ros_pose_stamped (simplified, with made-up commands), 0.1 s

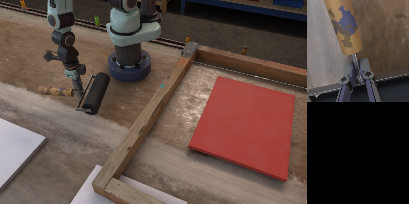R 139 -212 850, 0 0 -100, -88 48 0, 7. Camera 798 -194 1424, -65 24 -72, 36 93 -2
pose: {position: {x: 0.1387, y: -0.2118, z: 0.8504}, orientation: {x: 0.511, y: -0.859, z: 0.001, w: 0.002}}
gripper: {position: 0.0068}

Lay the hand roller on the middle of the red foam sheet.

pose: {position: {x: 0.1386, y: -0.2115, z: 0.8809}, orientation: {x: 0.511, y: -0.860, z: 0.001, w: 0.002}}
gripper: {position: 0.0003}
